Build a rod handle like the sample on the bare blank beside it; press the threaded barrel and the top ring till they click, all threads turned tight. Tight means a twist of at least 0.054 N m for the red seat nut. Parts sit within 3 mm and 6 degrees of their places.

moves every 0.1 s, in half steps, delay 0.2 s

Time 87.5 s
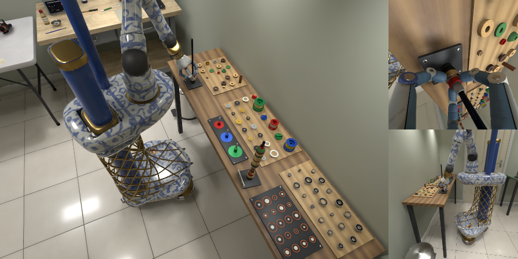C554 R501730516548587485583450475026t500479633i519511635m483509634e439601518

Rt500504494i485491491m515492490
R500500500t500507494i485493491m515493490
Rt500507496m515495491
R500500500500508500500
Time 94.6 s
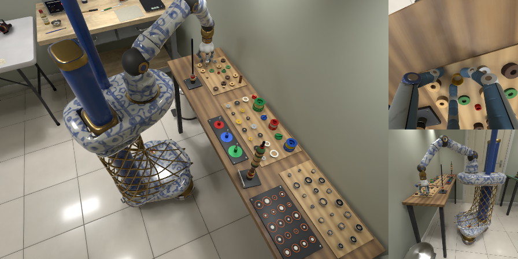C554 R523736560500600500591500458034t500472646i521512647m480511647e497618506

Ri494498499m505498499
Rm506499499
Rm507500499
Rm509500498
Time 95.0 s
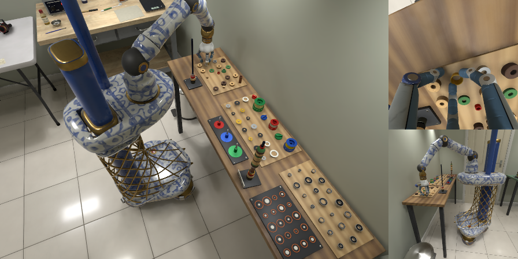C554 R523736560500600500591500458031t500472646i519510648m482509648e497618506

Rm510500496
R500498500
R500484500
R500470500
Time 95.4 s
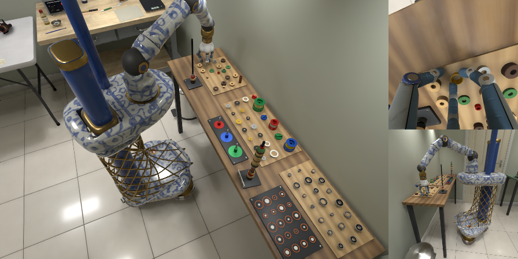C554 R523736559500600500591500458030t500472646i520510648m483510648e497617506

R497452496
R494438490
R488422480
R484412471
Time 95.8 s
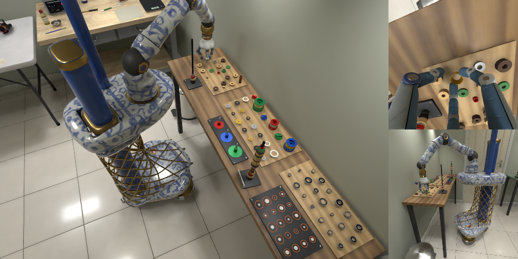C554 R522728559500600500591500458030t500472646i521510649m485510647e496613504

R478404464
R476400456e470422441
R474400450e466426435
R475400449e461430437
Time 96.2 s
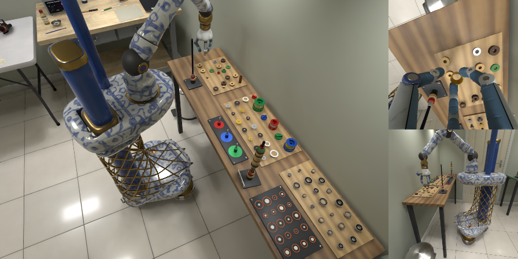C554 R518709553500600500591500458030t500472646i521510649m485510647e491598497

R472402449e454434437
R472402449e449440437
R472400449
R472400449
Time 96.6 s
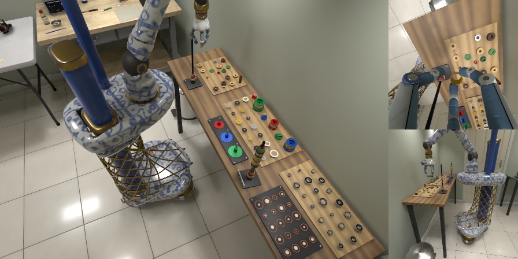C554 R513688542500600501591500458030t500472646i521510649m485510646e482583483

R471400451
R470402453499500502500
R470406453
R470412453
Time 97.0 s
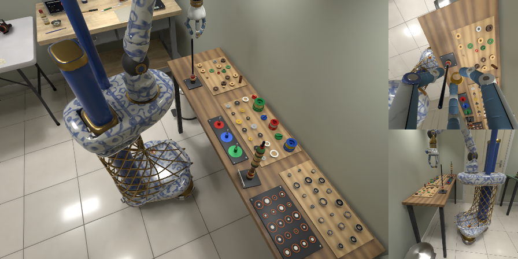C554 R507667531500600500591500458030t500472646i521510649m485510646e469572470

R473428452
R478452455
R488486467
R498514478
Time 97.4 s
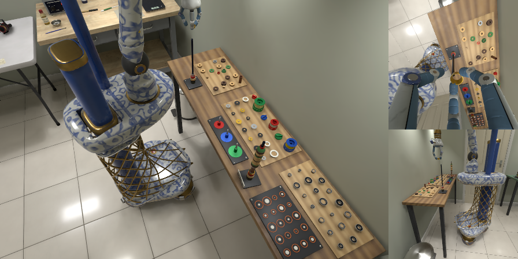C554 R501651521500600501591500458030t500472646i521510649m485510646e455567459

R504522488
R504514493
R500506496
hold
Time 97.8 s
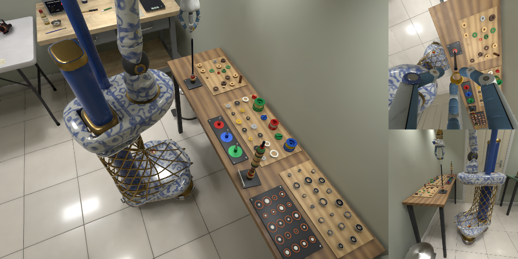C554 R500653517500600500591500458030t500472646i521510649m485510646e451566457

hold
hold
R501520498
R500540496
R500544496
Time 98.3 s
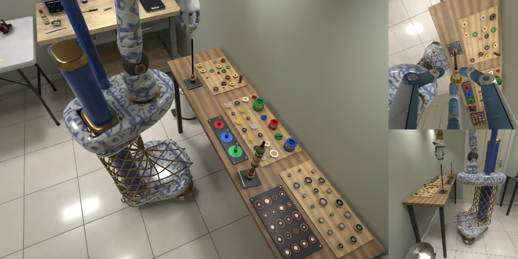C554 R500653517500600500591500458030t500472646i521510649m485510646e451566457

R500536496
R499526497
R500522500
R500524500499500497500
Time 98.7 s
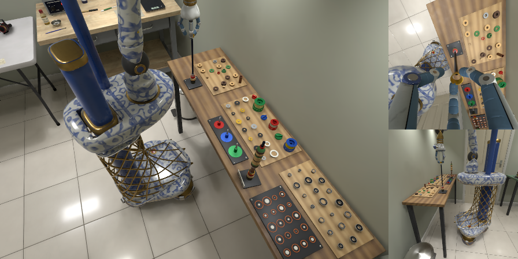C554 R500661516499600500591500458030t500472646i521510649m485510646e453567458

R500528500497500492500
R497530501495500488500
R496528503493500483500
R496528500491500479500
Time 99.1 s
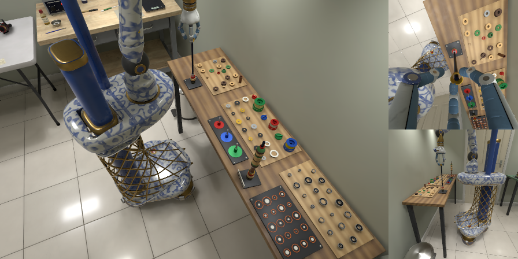C554 R500667516502600499591498458030t500472646i521510649m485510646e455567459

R496528500489500478500
R496528500490500477500
R496530503489500474500
R496536500487500473500
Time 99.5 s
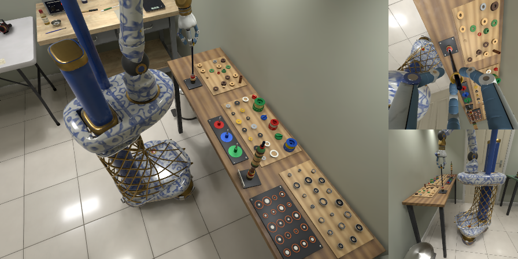C554 R500672516513599493590485458030t500472646i521510649m485510646e456568462

R497544501487500473500
R497568501492500480500
R500590500497500489500
R501596498e550534564
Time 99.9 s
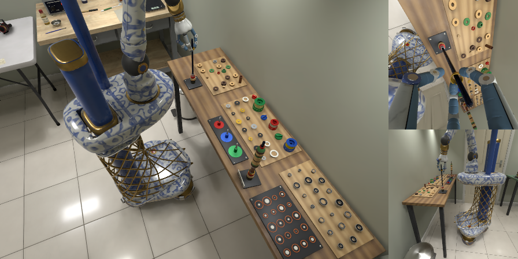C554 R499679516531594485585465460030t500472646i521510649m485510646e459569468

R502590496e547538561
R501580498500500500500
R501572498
R498560499
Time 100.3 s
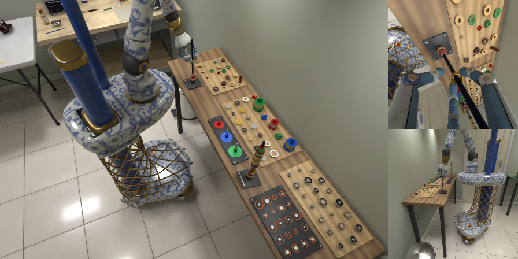C554 R500700516538591482582458462030t500472646i521510649m485510646e468576482

R496552500
R494542503
R491532504
R495522502
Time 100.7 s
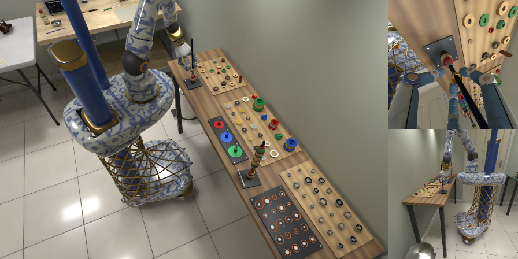C554 R499714516538591482582458462030t500472646i521510649m485510646e473584492

R497516501
R499512502
R500510500
R501508498
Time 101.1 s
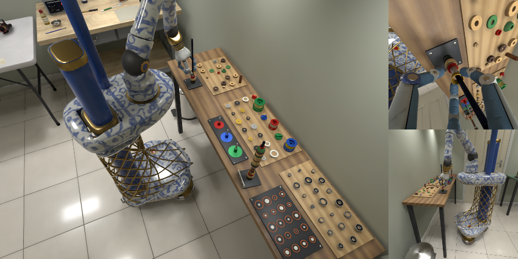C554 R499719517538591482582458462031t500472646i521511649m485511646e474587497

R504506497
R504506497
R504510497
R503514499
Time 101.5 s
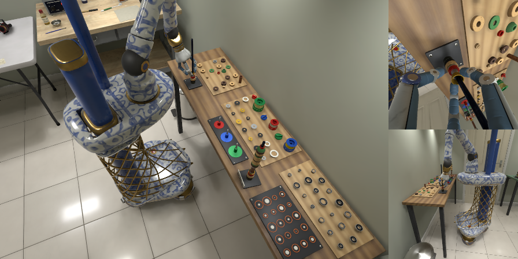C554 R499721517538591482582458462031t500472646i521511649m486511646e474589498

R501516498
R498512499
hold
R500500500
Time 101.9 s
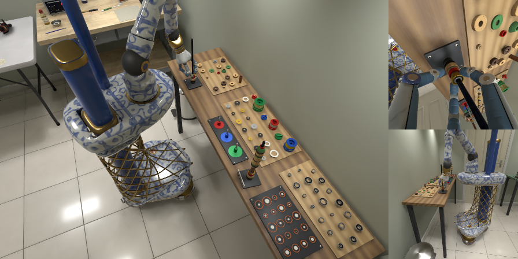C554 R499724516538591482582458462030t500472646i521511649m486510646e475590500

hold
Ri502501500m497502499
Ri504502500
Ri505503500m497502499
Ri503502500m497502499
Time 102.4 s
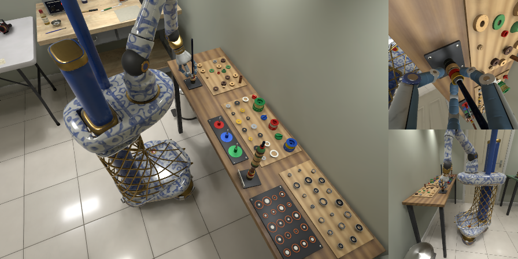C554 R499725516538591482582458462030t500472646i521511649m486510646e475591501

Ri500501499m495502500
Rm493502501
Ri499501499m494502502
Ri500501498
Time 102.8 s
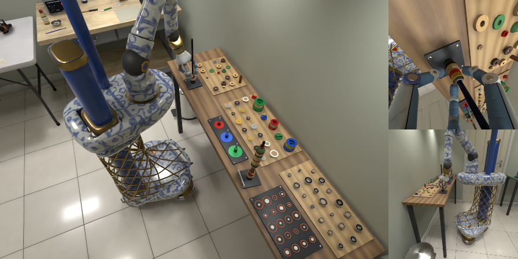C554 R499725516538591482582458462037t500472646i526513649m481513645e475591501

Rm498500501
Ri500500499
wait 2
R488496505
R475494514e495500502
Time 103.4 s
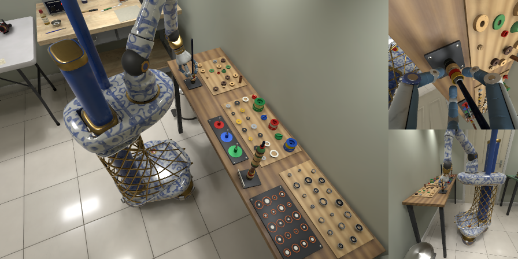C554 R499725516538591482582458462041t500472646i524514646m475514647e475591501

R468492531e493502505
R473488547500498500500e495504506
R496484568501492503500
R526484579503488506500
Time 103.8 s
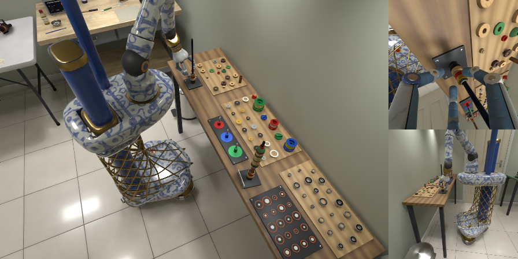C554 R494723521538591482582458462041t500472646i524514647m475514647e474591501

R561484568505484512500
R588484548506478514500
R605484514507476517500
R610486488507476517500
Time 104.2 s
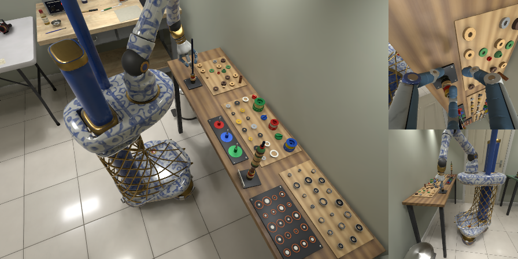C554 R502720535534593487588463469041t500472646i524514647m475514647e478593501

R610488467507478517500e577504423
R605488458504478518500e578510416
R606488454504478518500e575518413
R604488453502480517500e570528415
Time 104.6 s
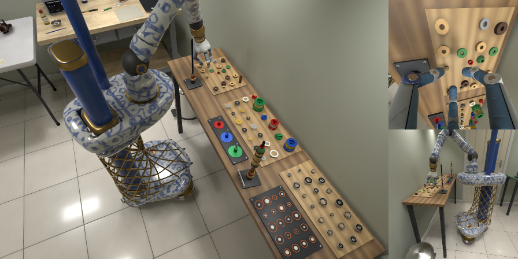C554 R522717534525597495595474482041t500472646i524514647m475514647e493593488

R605488455502480517500
R606488461502478517500
R605490467501478516500
R599494475500482513500
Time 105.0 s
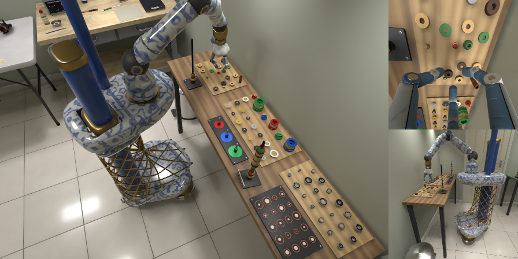C554 R546714523511599500599489498041t500472646i524514647m475514647e508599470

R585504484499486511500
R568516486499488506500
R542524488501492503500
R522528489500498500500
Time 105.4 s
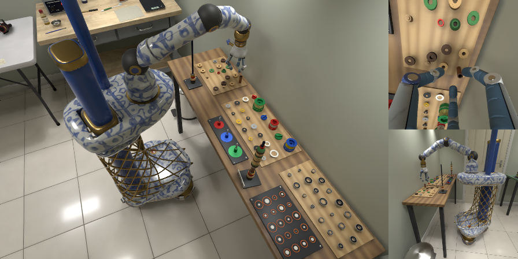C554 R564714518501600500600499509041t500472646i524514647m475514647e518612463

R509522491
R505514496
R502504496
hold
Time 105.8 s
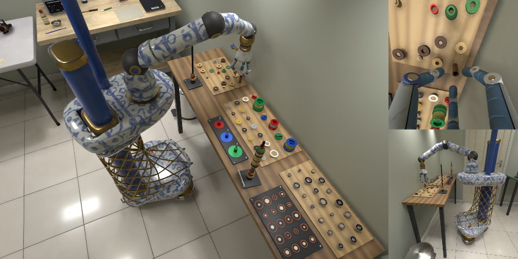C554 R570719516499600500599501512041t500472646i524514647m475514647e521619463

hold
hold
R498514499
R497528496e508518497
R498534499
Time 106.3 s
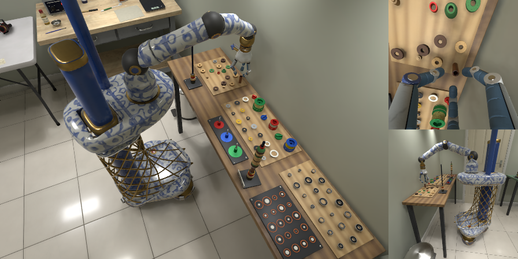C554 R571720515500600500599500512041t500472646i524514647m475514647e521619463

R498532499
R498526499
R500518500
hold
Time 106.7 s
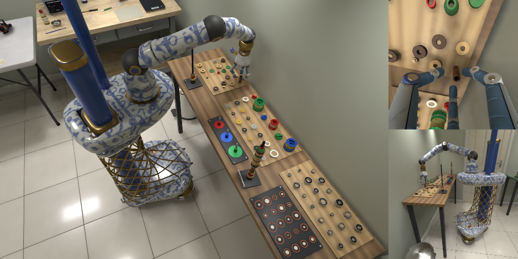C554 R570726515500600500599500512041t500472646i524514647m475514647e523623463

R500502500
hold
hold
Ri497498501m503498501
